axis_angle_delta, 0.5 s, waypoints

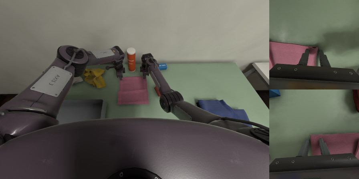R 618 -89 22, 0 0 -100, -100 -6 0, 30. L 602 124 22, 0 0 -100, 100 7 0, 30. Base. Head 0 62. Camera 122 0 697, 46 0 -89, 0 -100 0

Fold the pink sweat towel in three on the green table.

right position: 0.0 0.0 -0.3
left position: 0.0 0.0 -0.5
base: 0.0 0.0 0.0
